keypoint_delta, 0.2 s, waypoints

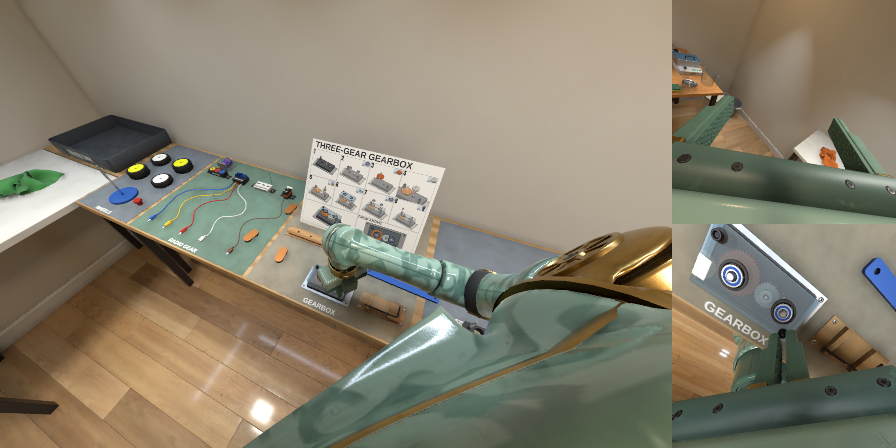R 16 580 272, -1 100 -1, 90 1 44, 7. L -637 30 -252, -97 7 -22, -23 -29 93, 110. Base. Head -31 48. Camera 640, 0 75 66, 100 0 0

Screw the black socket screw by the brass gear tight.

R498499500503501511496501490 L500500500 B500500500 E501500
